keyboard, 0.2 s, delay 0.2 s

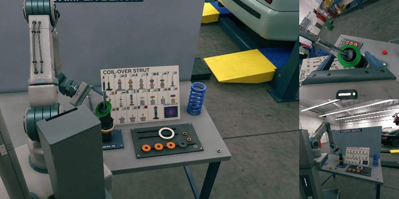R -179 825 986, 86 46 -19, -46 57 -68, 100. Base. Camera 1053, 4 62 79, 100 -6 0

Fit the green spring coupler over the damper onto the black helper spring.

> d3 f2
